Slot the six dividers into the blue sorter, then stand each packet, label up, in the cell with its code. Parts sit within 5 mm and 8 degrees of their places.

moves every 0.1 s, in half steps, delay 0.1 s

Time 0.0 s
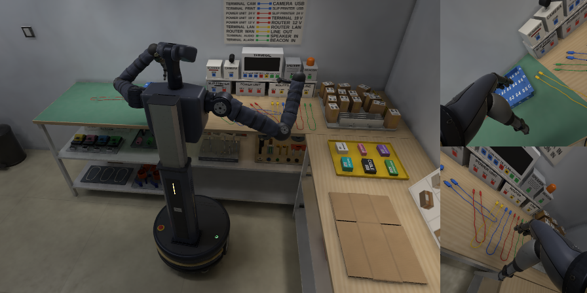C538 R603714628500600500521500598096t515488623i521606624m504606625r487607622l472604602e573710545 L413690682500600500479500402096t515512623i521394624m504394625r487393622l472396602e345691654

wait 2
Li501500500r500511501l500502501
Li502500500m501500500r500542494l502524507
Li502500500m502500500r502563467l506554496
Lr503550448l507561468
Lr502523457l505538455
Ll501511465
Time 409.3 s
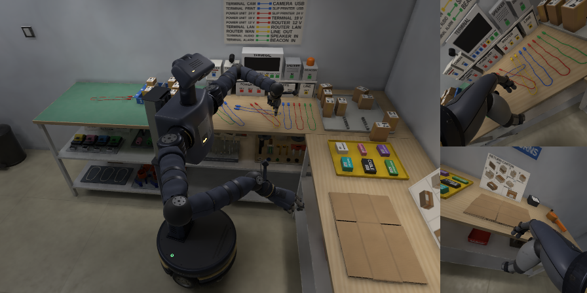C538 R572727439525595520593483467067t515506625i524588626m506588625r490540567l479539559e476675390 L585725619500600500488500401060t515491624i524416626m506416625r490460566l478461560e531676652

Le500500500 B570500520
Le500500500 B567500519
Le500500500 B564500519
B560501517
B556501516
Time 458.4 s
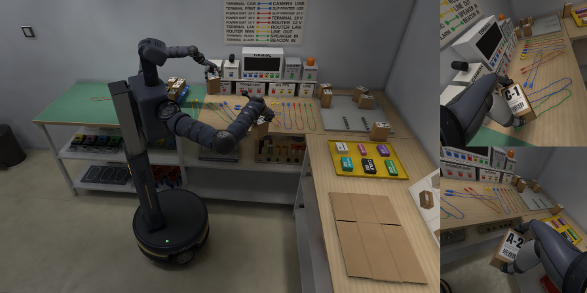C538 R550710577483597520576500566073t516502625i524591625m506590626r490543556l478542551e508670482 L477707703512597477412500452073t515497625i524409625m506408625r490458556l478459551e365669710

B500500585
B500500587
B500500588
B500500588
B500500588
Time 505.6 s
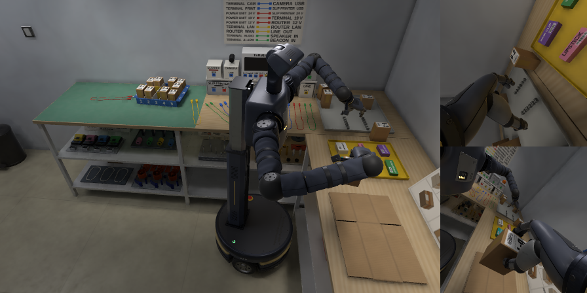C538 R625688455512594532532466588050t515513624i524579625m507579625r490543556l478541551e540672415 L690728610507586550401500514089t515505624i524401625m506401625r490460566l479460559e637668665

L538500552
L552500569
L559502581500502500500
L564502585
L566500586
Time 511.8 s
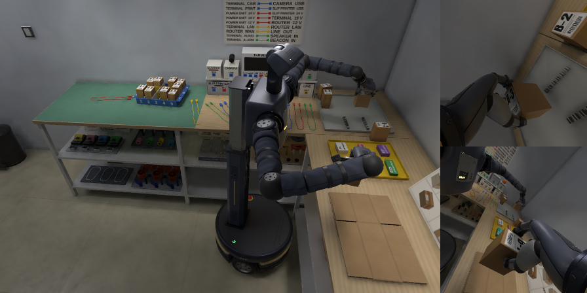C538 R625688455512594532532466588050t515513624i524579625m507579625r490543556l478541551e540672415 L716716642510587549402501518073t515498625i524410626m507410625r490458556l478458551e625673674

L437490412
L436492415
L436492415e523476484
L437492416
L441490419
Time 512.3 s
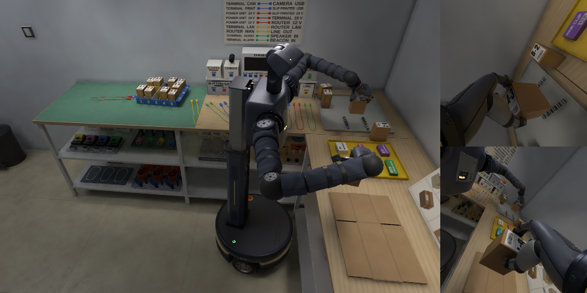C538 R625688455512594532532466588050t515513624i524579625m507579625r490543556l478541551e540672415 L700713620510587549402501518073t515498625i524410626m507410625r490458556l478458551e630669671

L451494431
L465496451
L479498473
hold
L496500498
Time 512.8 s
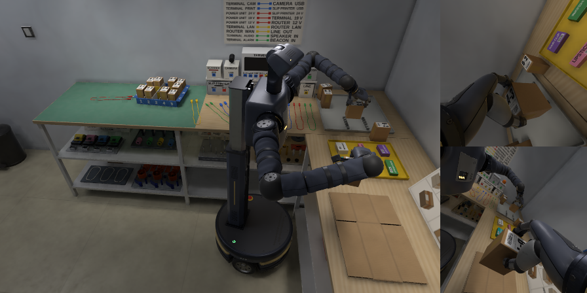C538 R625688455512594532532466588050t515513624i524579625m507579625r490543556l478541551e540672415 L691712609509587549402500518073t515498625i524410626m507410625r490458556l478458551e635665666

hold
hold
R500500500 L500498500 B500500504
B500500517
B500500536
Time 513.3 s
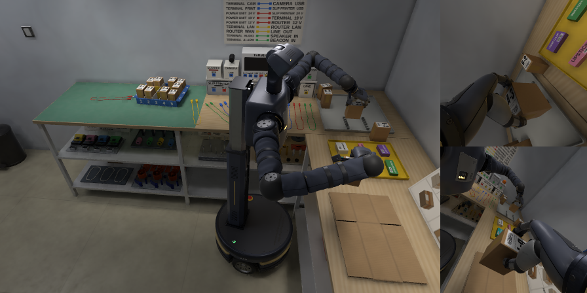C538 R627689456511594533531465589050t515513624i524579625m507579625r490543556l478541551e542672415 L690712611508587549401500517073t515498625i524410626m507410625r490458556l478458551e634665667

R500498504 L499500505 B500500552
R501498506 L500500507 B500500562
L499500505 B500500564
B500500560
B500500549
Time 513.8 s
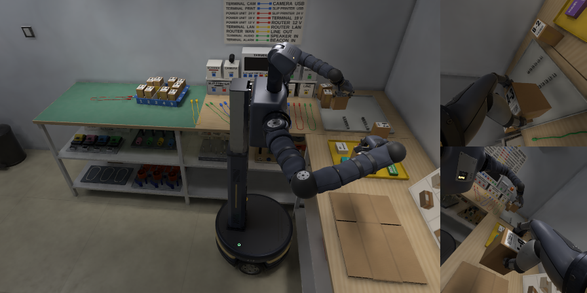C538 R646688476504594534511466593050t515513624i524579625m507579625r490543556l478541551e572672417 L675712641498587550400500495073t515498625i524410626m507410625r490458556l478458551e607666683

B500500533
L501498497 B500500514
R498500497 L501498495 B496500502
L501498495 B489500498
R496498498 B480500499
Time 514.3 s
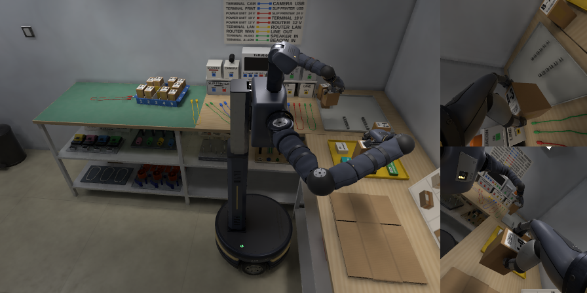C538 R650689482502594534506466594050t515513624i524579625m507579625r490543556l478541551e579672418 L669713648494587550401499489073t515498625i524410626m507410625r490458556l478458551e598665686

B472500500
B465500500
B458500500
B451500500
B445500500
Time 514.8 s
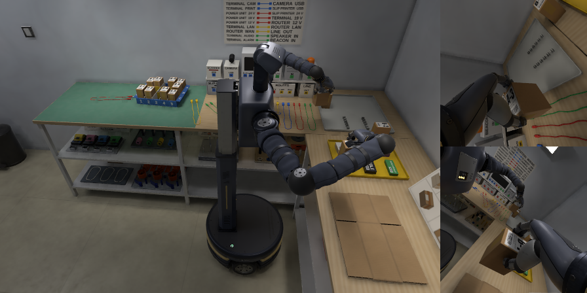C538 R630689483502594534506466594050t515513624i524579625m507579625r490543556l478541551e559672420 L649712649494587550401500489073t515498625i524410626m507410625r490458556l478458551e579665688

B440500500
B435500500
B432500500
R497498499 B429500500
B428500500
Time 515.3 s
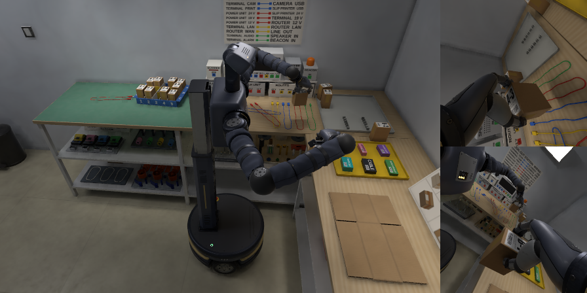C538 R595688485502594534505466594050t515513624i524579625m507579625r490543556l478541551e524672422 L614712651494587550401500489073t515498625i524410626m507410625r490458556l478458551e544665690

B427500500
B428500500
B429500500
B431500499
B434500499
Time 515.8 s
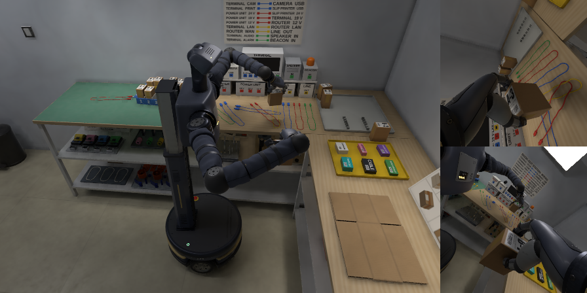C538 R556688487502594534505466594050t515513624i524579625m507579625r490543556l478541551e486672424 L576712653495587550401500489073t515498625i524410626m507410625r490458556l478458551e506665692

B438500500
B443500500
B449500500
B455500500
Lt500474498m499514498r500499500 B462500500
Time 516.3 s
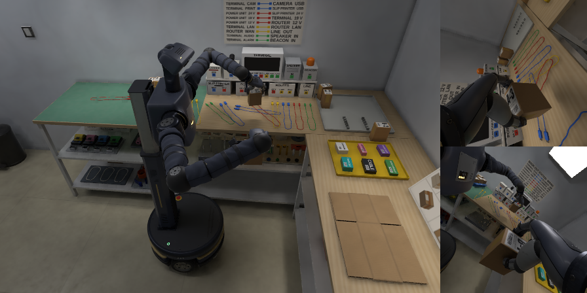C538 R527688489502594534506466594050t515513624i524579625m507579625r490543556l478541551e457672426 L547712655495587550401500490073t515498625i524410626m507410625r490458556l478458551e477665694

B469500500
B477500500
B485500500
hold
B499500502
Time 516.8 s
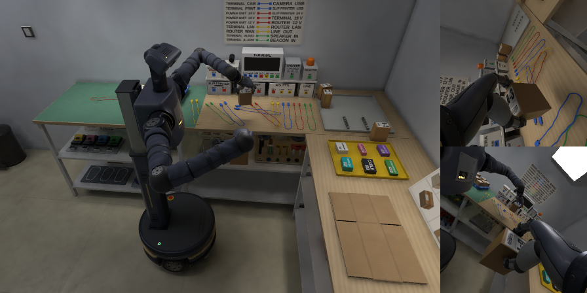C538 R516688490502594534506466594050t515513624i524579625m507579625r490543556l478541551e446672426 L536712656495587550401500490073t515499624i524411626m506410625r490457556l478458551e466665694

B501500507
B500500512
B500500518
B500500522
B500500527
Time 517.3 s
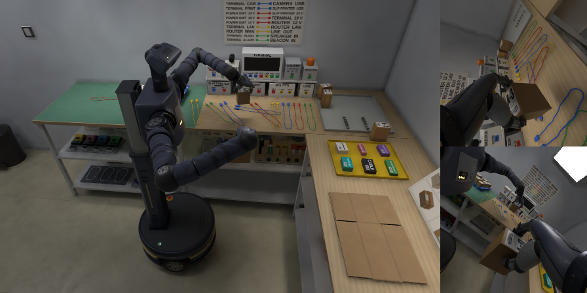C538 R520688495501594534501466594050t515513624i524579625m507579625r490543556l478541551e453672428 L531712661492587549401500485073t515499624i524411626m506410625r490457556l478458551e460665697

R503500501 L501500502 B500500532
B500500537
B500500542
L497498502 B500500546
R498498501 B500500550
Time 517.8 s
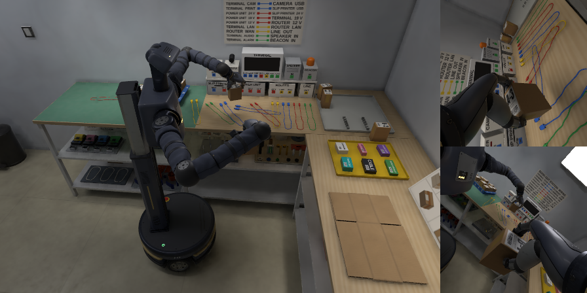C538 R529688511496594534488466593050t515513624i524579625m507579625r490543556l478541551e472672435 L516712677485587548404500471073t515499624i524411626m506410625r490457556l478458551e440665702

B500500554
B500500558
B500500562
R499498503 B500500566
B500500569
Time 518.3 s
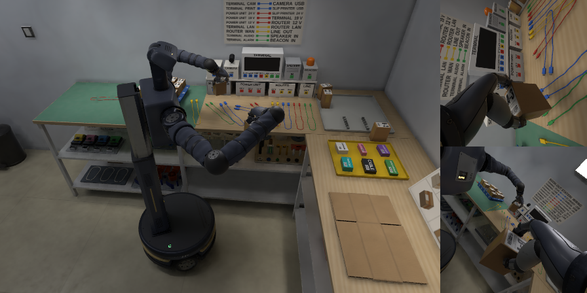C538 R538688537488594532468466588050t515513624i524579625m507579625r490543556l478541551e499672451 L489712697475587543413500451073t515499624i524411626m506410625r490457556l478458551e410666705

L498500501 B500500572
B500500575
B500500578
Rt500526495i500488499m499488496 B500500580
B500500582
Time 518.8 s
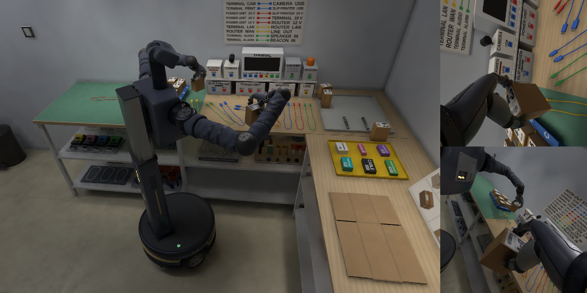C538 R540688573480594528445466576050t515513624i524579625m506579625r490543556l478541551e527672479 L449712713464587535430500429073t515499624i524411626m506410625r490457556l478458551e371666698

B500500584
B500500586
B500500587
Rt503526495 B500500588
L499498498 B500500589
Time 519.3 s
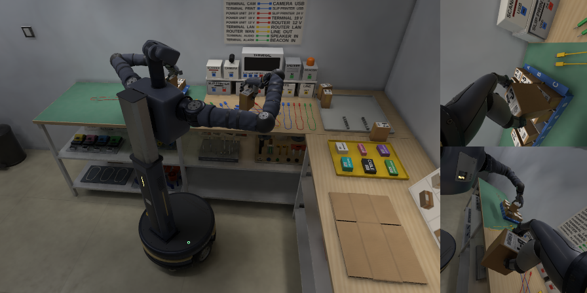C538 R531688612472594520424466555050t514513624i525579625m506579625r490543556l478541551e548672519 L401712717455587522456500410073t515499624i524411626m506410625r490457556l478458551e331666678

B500500590
B500500590
B500500589
B500500588
B500500587
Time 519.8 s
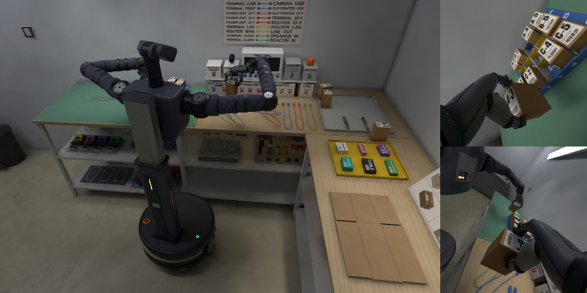C538 R509688648467594510410466527050t514513624i525579625m506579624r490543556l478541551e555672565 L352712704451587506487500401073t515499624i524411626m506410625r490457556l478458551e298666645

B500500587
L499498498501498502500 B500500585
B500500583
L502500499500500500500 B500500581
Rt504526495i498489498m499488497 B500500579
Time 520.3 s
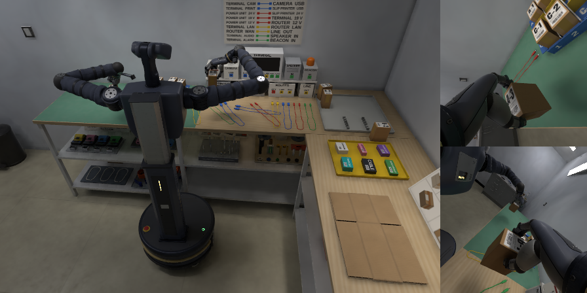C538 R479688673466594499406466498050t514513624i525579625m506579624r490543556l478541551e548672608 L312712678451586490519500402073t515499624i524411626m506410625r490457556l478458551e279666606

B500500577
B500500574
B500500570
B500500566
R502500499 B500500563
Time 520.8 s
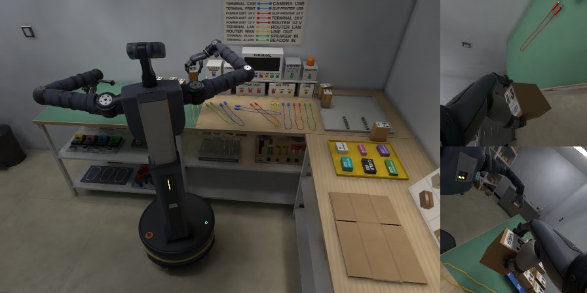C538 R448688686467594490410466473050t516513624i523579625m505578624r490543556l478541551e532672642 L285712647455587478544500410073t515499624i524411626m506410625r490457556l478458551e273666568

Rt501527495m500489498 B500500560
B500500556
B500500552
R502498499 B500500547
Rt500526495 L501498502 B500500543
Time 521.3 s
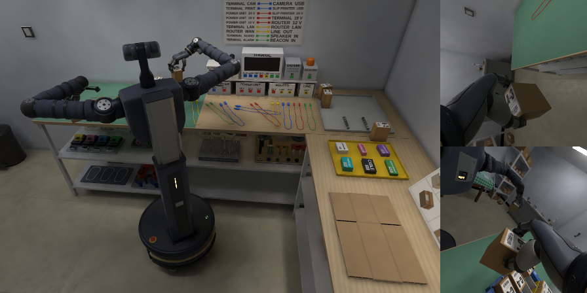C538 R422688691470594484417466455050t516513624i523579625m506579625r490543556l478541551e513672664 L271712620461587469562500421073t515499624i524411626m506410625r490457556l478458551e275666540

B500500538
B500500533
R502500499 B500500528
B500500524
L503498501 B500500519
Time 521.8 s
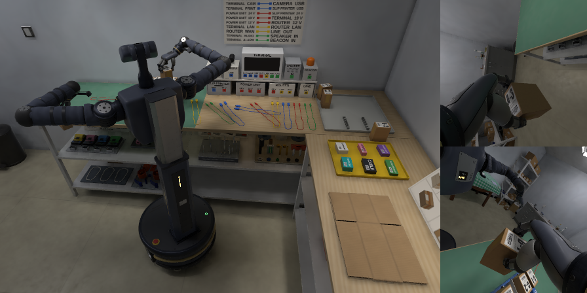C538 R407688691472594480423466446050t515513624i523579625m506579625r490543556l478541551e501672675 L266712603464587465570500429073t515499624i524411626m506410625r490457556l478458551e279665524

R503498501 B500500514
L501500502 B500500508
L501500502
hold
hold
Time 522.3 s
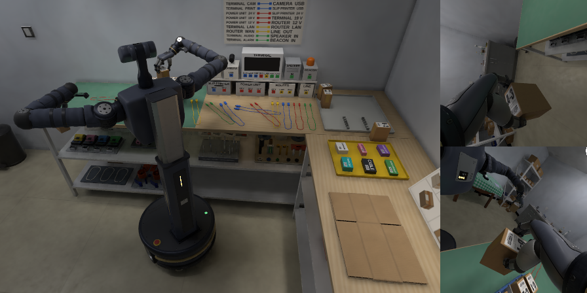C538 R404688691472594479425466444050t515513624i523579625m506579625r490543556l478541551e498672678 L265712599465586464572500431073t515499624i524411626m506410625r490457556l478458551e280665521

hold
R491504512500504500500
R481508526500510500500
R465516547500518500500
R451522565502524499500
R444528577502528499500
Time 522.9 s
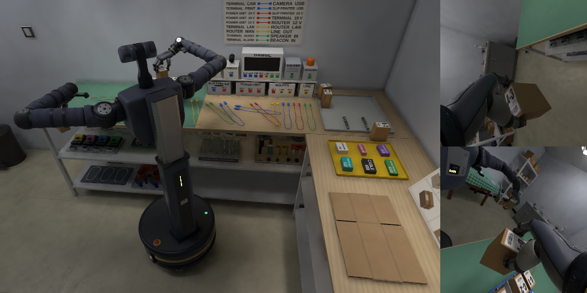C538 R399691698471594482420466451050t515513624i523579625m506579625r490543556l478541551e493672681 L265712599465586464572500431073t515499624i524411626m506410625r490457556l478458551e280665521

R441528580502530499500e456498527
R441530583502532499500e455496525
R438530582503532501500e452496525
R438530582503532501500e448496522 L501500497
R438528582503532501500
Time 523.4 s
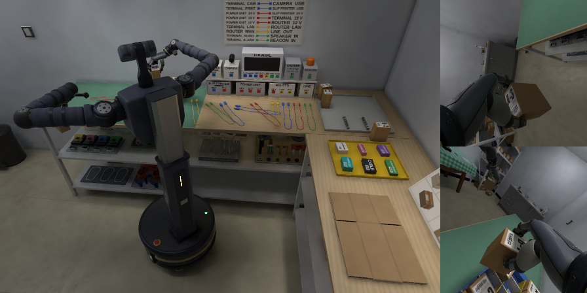C538 R383699720468594491409467475050t515513624i523579625m506579625r490543556l478541551e480672688 L265712599465586464572500431073t515499624i524411626m506410625r490457556l478458551e280665521

R438526582503532498500
R438526582503532498500
R441528583503532501500
R439528581503532501500e424502518
R440526579502530499500e420500511
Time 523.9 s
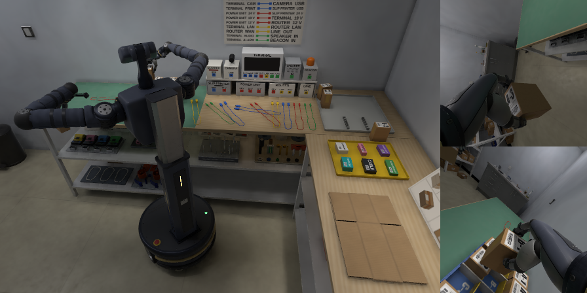C538 R367707742468595501405468501050t515513624i523579625m506579625r490543556l478541551e462673693 L265712599465586464572500431073t515499624i524411626m506410625r490457556l478458551e280666520

R444524574502528499500e418502508
R459520555502522499500
R472510536503514501500
R488504519503508501500
hold
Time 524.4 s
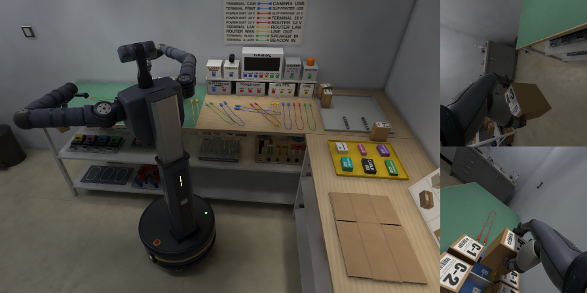C538 R355712757470595507407469519050t515513624i523579625m506579625r490543556l478541551e446674694 L265712599465586464572500431073t515499624i524411626m506410625r490457556l478458551e280665520

hold
hold
hold
R500504500
R498514501498502501500
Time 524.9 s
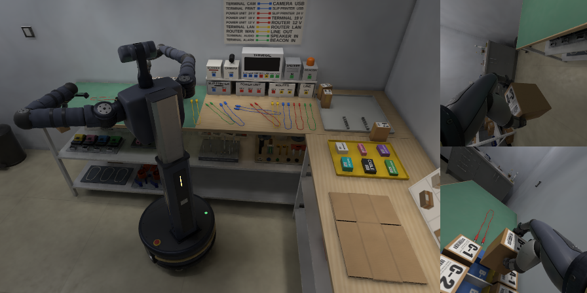C538 R355713758470595508407469519050t515513624i523579625m506579625r490543556l478541551e446674694 L265712599465587464572500431073t515499624i524411626m506410625r490457556l478458551e280665520

R498530501
R498544501497502502500
R500558500
R500560500
R502550499
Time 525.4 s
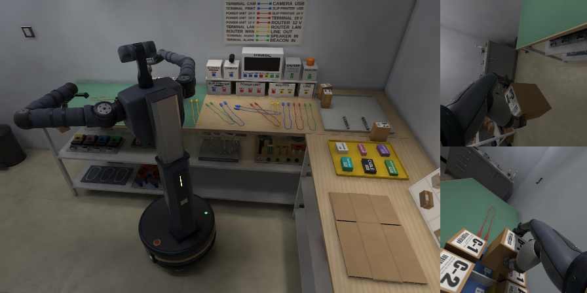C538 R355725758469595506408468521050t515513624i523579625m506579625r490543556l478541551e445681694 L265712599465587464572500431073t515499624i524411626m506410625r490457556l478458551e280665520

R502538499
R503528498e498508501
R503522498
R503518498
R502516499
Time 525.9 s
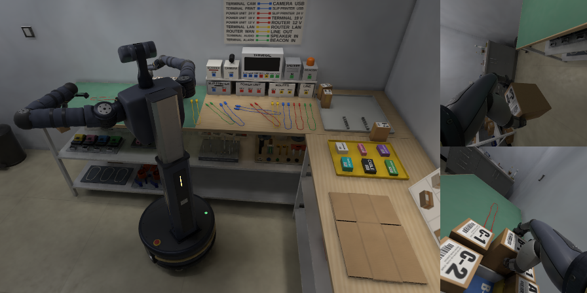C538 R355733758469595507408468521050t515513624i523579625m506579625r490543556l478541551e445685694 L265712599465587464572500431073t515499624i524411626m506410625r490457556l478458551e280665520

R502512499
R500506500
hold
R500500500
R502500499
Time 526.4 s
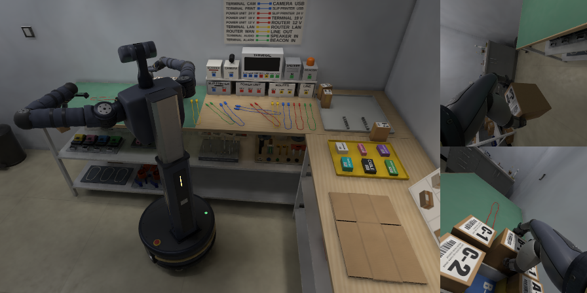C538 R355735758469595507408468521050t515513624i523579625m506579625r490543556l478541551e445686694 L265712599465587464572500431073t515499624i524411626m506410625r490457556l478458551e280665520

hold
hold
R500506500t500526495i499488499m501489498
R500514500
R499526498
R500532500
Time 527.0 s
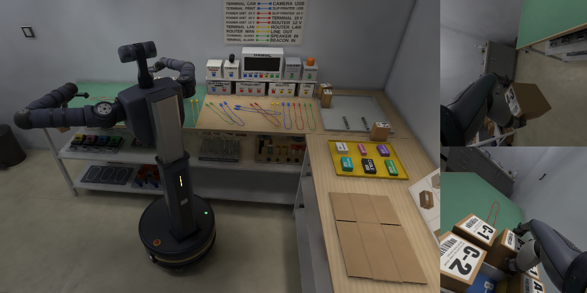C538 R355737758469595507408468521050t514514624i524579625m507580625r490543556l478541551e444688694 L265712599465587464572500431073t515499624i524411626m506410625r490457556l478458551e280665520

R500532500
R500528500
R500518500
R500510500t503526495m499488497
hold
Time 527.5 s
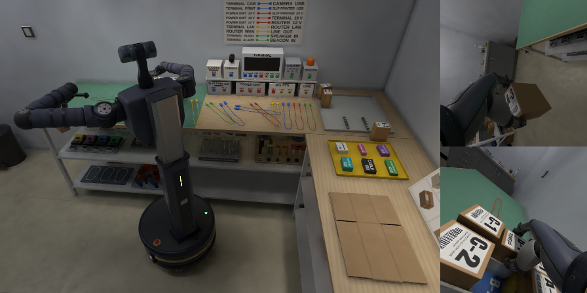C538 R355744758469595507408468521050t513514624i524579625m507580625r490543556l478541551e442692693 L265712599465587464572500431073t515499624i524411626m506410625r490457556l478458551e280665520

hold
Rt502520497i499491499m500491498
Rt501507500i500497500m500497500
Rt500499500i500501500m500501500
Rt500498500i500502500m500502500
Rt500498500i500503500m500503500
Rt500497500i500504500m500504500
Rt501494500i500506500m500506500r500498503l500500503
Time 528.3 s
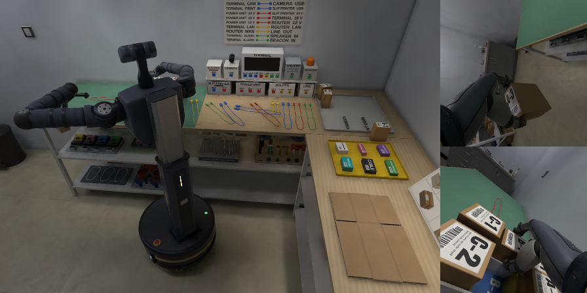C538 R355745758469595507408468521058t514510624i524583626m506584626r490543556l478541551e442692693 L265712599465587464572500431073t515499624i524411626m506410625r490457556l478458551e280665520

Rt501496500i500503500m500503500r500497504l500499503
Rt501498500r500499505l501498506
R500492500t501501500r500499503l500499504
R500482500l500500503
R502462499r500500502l500500502
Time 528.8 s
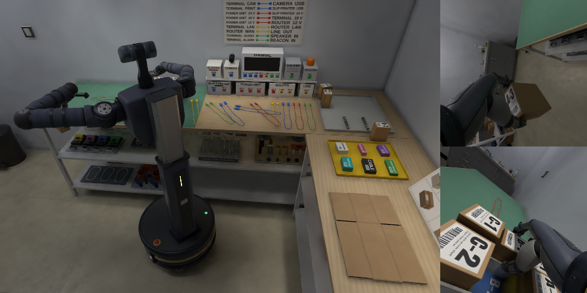C538 R355743758469595507408468521064t515507624i524586626m507587626r490540562l478540557e443691693 L265712599465586464572500431073t515499624i524411626m506410625r490457556l478458551e280665520

R501444495r500500502
R506438482r500500502e533454508
R511444465r500500502l500500501
R521460443r500500502
R526474423r500500502
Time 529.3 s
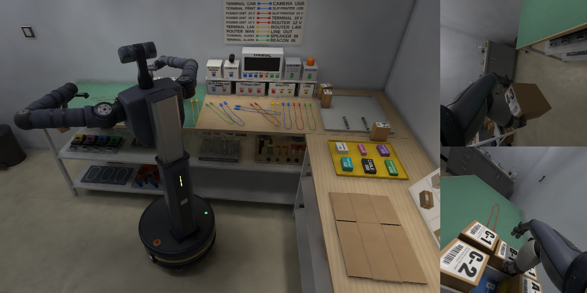C538 R357729751469595507408468521064t515507624i524586626m507587626r490540565l478540559e455681694 L265712599465587464572500431073t515499624i524411626m506410625r490457556l478458551e280666520

R530484411
R529488405l501499501
R529492405e564454482
R527494406e554454481
R528494411
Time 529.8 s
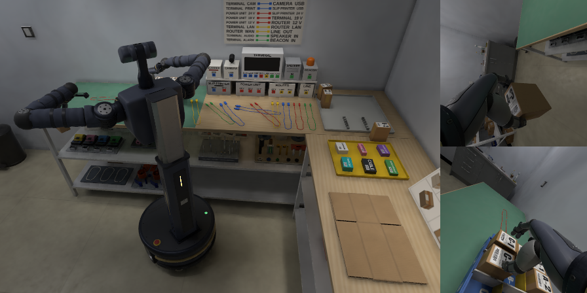C538 R365726727469595508408468521064t515507624i524586626m507587626r490540566l479539560e474670690 L265712599465586464572500431073t515499624i524411626m506410625r490457556l478458551e280665520

R526496416
R520494436
R512496458e523500491
R506500480 Lt502473499i499513500m500513499
R503502493
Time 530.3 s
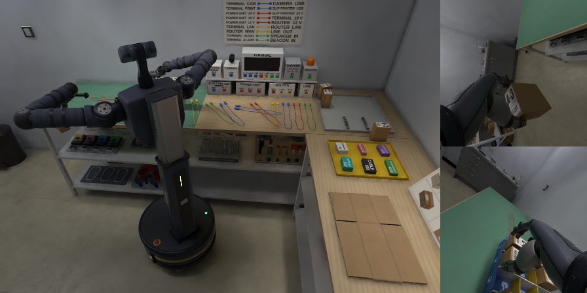C538 R370725712469595507408468521064t515507624i524586626m507587626r490540566l479539560e482666686 L265712599465587464572500431073t515499624i524410626m506410625r490457556l478458551e280665520

R500500500499500498500
hold
hold
hold
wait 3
R500500500
